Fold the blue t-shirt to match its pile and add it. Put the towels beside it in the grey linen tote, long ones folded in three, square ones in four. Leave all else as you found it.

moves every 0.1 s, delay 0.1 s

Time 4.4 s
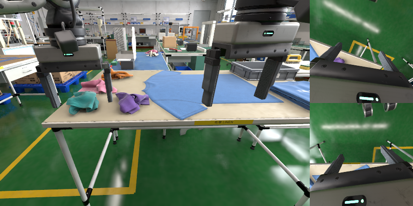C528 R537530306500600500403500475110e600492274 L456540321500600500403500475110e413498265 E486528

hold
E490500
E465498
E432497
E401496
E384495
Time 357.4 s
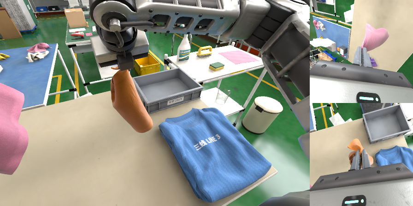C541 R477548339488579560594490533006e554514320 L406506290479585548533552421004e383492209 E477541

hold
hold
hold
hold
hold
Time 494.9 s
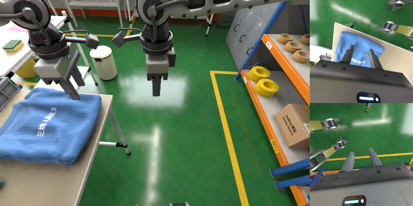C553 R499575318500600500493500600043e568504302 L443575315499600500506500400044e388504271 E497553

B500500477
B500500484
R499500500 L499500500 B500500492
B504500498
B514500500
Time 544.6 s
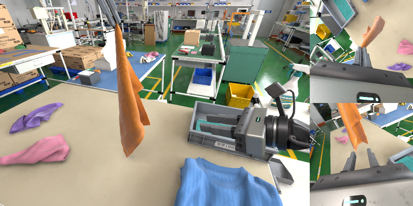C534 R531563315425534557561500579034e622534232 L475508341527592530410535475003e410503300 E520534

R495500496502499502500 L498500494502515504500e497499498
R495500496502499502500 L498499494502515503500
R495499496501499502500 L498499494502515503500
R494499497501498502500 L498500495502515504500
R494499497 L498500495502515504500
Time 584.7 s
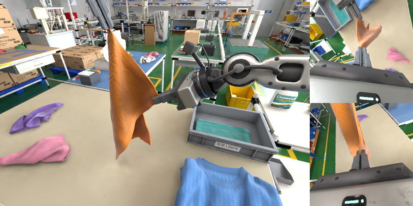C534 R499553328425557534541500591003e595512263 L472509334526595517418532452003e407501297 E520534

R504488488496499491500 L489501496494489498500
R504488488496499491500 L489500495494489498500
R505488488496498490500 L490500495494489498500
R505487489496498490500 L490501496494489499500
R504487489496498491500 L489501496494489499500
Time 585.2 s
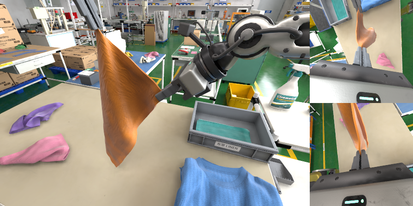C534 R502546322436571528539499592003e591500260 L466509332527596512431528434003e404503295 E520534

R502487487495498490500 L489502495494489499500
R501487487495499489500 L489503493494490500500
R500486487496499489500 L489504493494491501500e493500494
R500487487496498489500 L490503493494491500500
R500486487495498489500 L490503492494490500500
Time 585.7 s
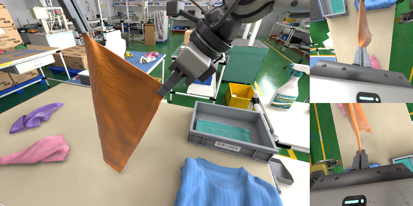C534 R503539315450584520536499593003e585491257 L460511328525597507444520420003e401504293 E520534

R500486487495498488500 L489504492494490501500
R500486487496498488500 L489504493494491501500
R500487487496498489500 L490504493494491500500
R499489487495499489500 L491505491495493500500e491503492
R498491487495499488500 L491507490495495501500e491502491
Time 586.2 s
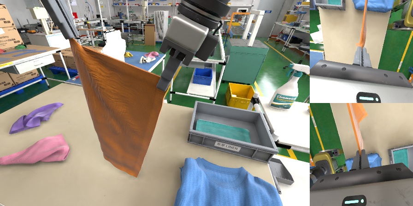C535 R502533308469594511534500594003e575483256 L455513324524597500458511410003e397506290 E520534

R497492487496499488500 L491508490496496501500e491503492
R497492488496500488500 L492509491496496501500e491505493
R498492488496500489500 L492508491496496500500e492505493
R498493487496500489500 L492508490495497500500e492506493
R498493488496500488500 L492508490496497501500e492505493
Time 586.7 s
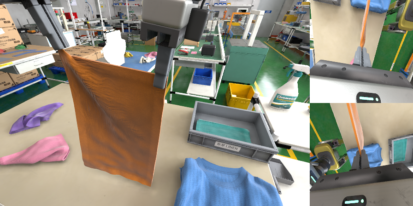C535 R501528302489599504534500594003e563478255 L451518319524597495464504407003e392508286 E520534

R497493488496499489500 L492509489496497501500e492505492
R496498486496499494500 L492510487496498501500e492504491
R496503484496500499500 L493510485496500501500e492505491
R496506483496500501500 L494510484496500502500e492506492
R496506483496500501500 L494510484496501502500e493505492
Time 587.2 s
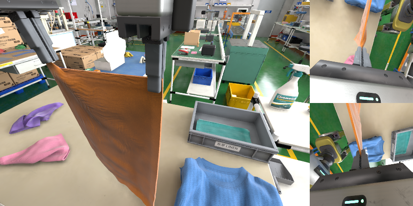C534 R499528294499600497533503594003e558477254 L447523312523597488466497406003e388511282 E520534

R495506483496500501500 L493510484496501502500e493504491
R495506484496500502500 L493510485496501502500e493503490
R496505486496500502500 L494507487497501502500e494503492
R497503490497500501500 L495505490498501502500e496501493
R498503491498500501500 L496503492498500502500e497500494
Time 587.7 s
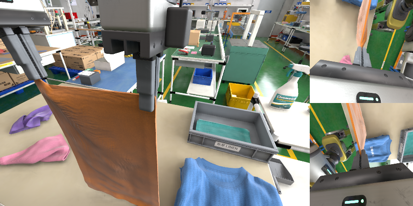C534 R496530287497600491533510594003e559476253 L445527304521596482465490407003e384513277 E520534

R498503492498500501500 L496502493498500501500e497501495
R499502495 L498501495e498500497
Le499499498
hold
L499500501
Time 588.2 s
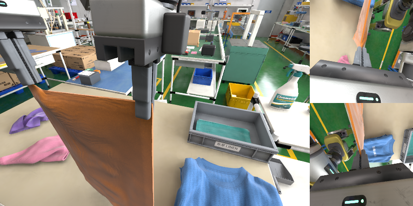C534 R495531284496599489533511594003e559476253 L444528302520596481465489407003e384513276 E520534

R501500500
hold
hold
hold
hold
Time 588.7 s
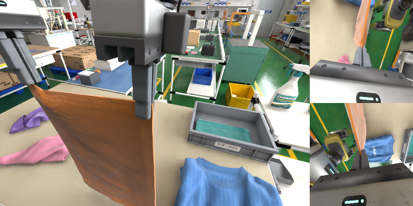C534 R495531284496599489533511594003e559476253 L444528302520596480465489407003e384513276 E520534

hold
hold
hold
hold
hold
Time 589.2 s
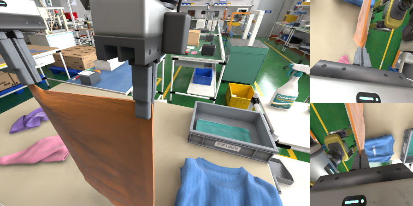C534 R495531284496599489533511594003e559476253 L444528302520596480465489407003e384513276 E520534

hold
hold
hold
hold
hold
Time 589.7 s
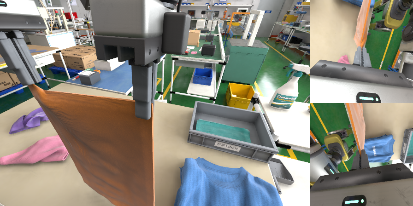C534 R495531284496599489533511594003e559476253 L444528302520596480465489407003e384513276 E520534

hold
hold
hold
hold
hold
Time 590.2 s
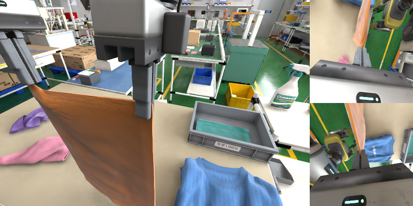C534 R495531284496599489533511594003e559476253 L444528302520596480465489407003e384513276 E520534

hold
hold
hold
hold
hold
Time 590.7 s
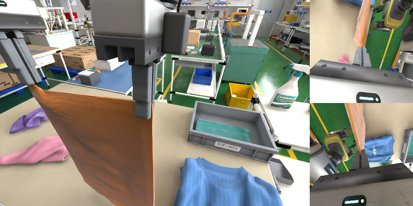C534 R495531284496599489533511594003e559476253 L444528302520596480465489407003e384513276 E520534

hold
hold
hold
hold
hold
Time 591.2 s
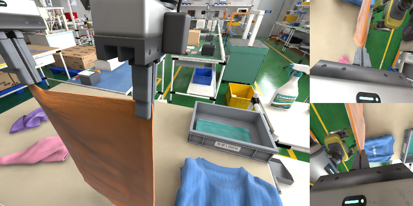C534 R495531284496599489533511594003e559476253 L444528302520596480465489407003e384513276 E520534

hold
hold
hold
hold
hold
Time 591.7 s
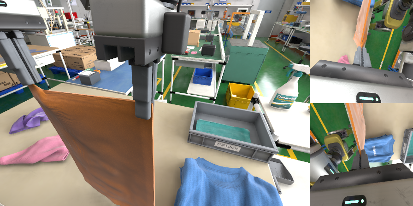C534 R495531284496599489533511594003e559476253 L444528302520596480465489407003e384513276 E520534

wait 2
R502504504 L501504505
R504507508 L502507509
R504509510 L503509512
R504510510 L503509512e503502507
R505512512 L503511513501500501500e503504508
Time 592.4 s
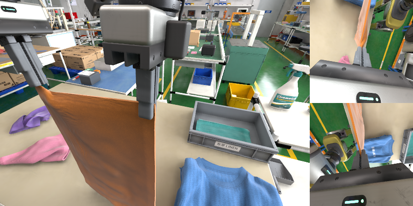C535 R496534287496599489533511594003e560478255 L445531305520596480465488407003e384513277 E520534

R506514514 L504513515e503504508
R506515515 L505514516
R506515514501500500500 L505515516501500500500
R506515514 L505515516502500500500
R506515515501500499500 L504515516
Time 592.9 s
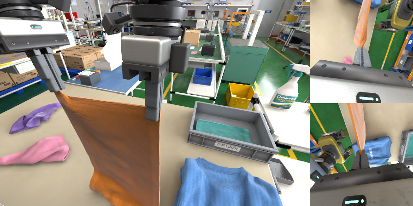C535 R499541294496599490533511594003e560482259 L448538313521596481465489407003e386515281 E520534

R506516516501500499500 L505515517502499501500
R506517516502500500500 L505516518502499500500
R507517516502500500500e500507505 L505517518
R507517516e499507505 L505517518502500500500
R507517517501499499500 L505517518
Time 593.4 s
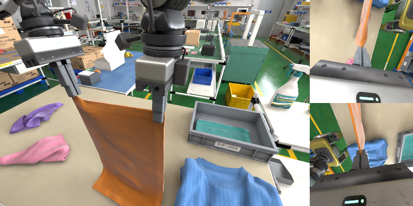C534 R502549302497600492533508594003e559486263 L450546321521596483465492407003e388514284 E520534

R507517517502500499500 L505517518502499500500
R507517517502500500500 L505517518502499500500
R507518516502500500500 L505517517503500500500e506496506
R507518517 L506517518
R507517516502500499500 L505516518503499500500
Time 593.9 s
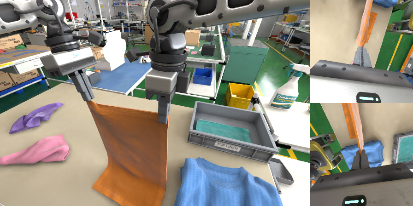C535 R505558311498600495533505594003e559491267 L454555330522597486466495406003e391513288 E520534

R507517517502500499500 L505517518e505506509
R506517517503500499500 L505517518503499500500
R507518517 L505517518503500500500
R507517517503500499500 L506516518503500499500
R507517517503500499500 L505517518503499499500
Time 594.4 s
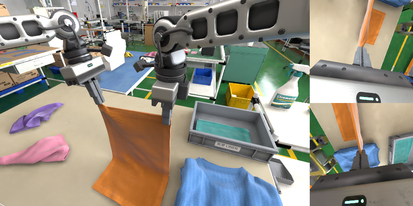C534 R508567319500600498533502594003e557497271 L457564338523597490466498406003e395515292 E520534

R507517517503499499500 L505517519503499500500
R507518517503499500500 L505517518503499500500
R507517517503500499500 L506516518503499500500
R507517517503500499500 L505516518503499500500
R507517517503500499500 L505517518503499499500
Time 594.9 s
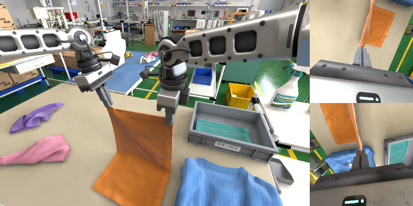C534 R511575328501600503533497594003e556504274 L460573347525597494468502405003e399516297 E520534

R507517516503500499500 L505517517504499499500
R506517515503500499500e501516505 L504516517504499499500
R506517515504500499500e502516505 L504515516504499500500
R507516515504500499500e500514505 L505516516504499500500
R507516515504500499500e501515504 L505516516504499499500
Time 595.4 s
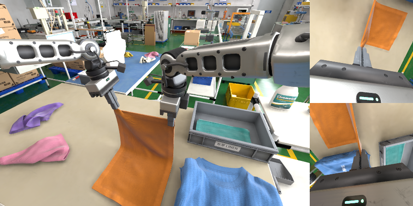C535 R513584336503600508533492594003e555512277 L463581355527596499469508405003e403518301 E520534

R507517515504500498500e500519505 L504516515504499499500
R506517515504500498500 L504516515504499499500
R506515514504500499500 L504515515504500500500
R504510509 L502509510503500500500
R503504504 L501503505
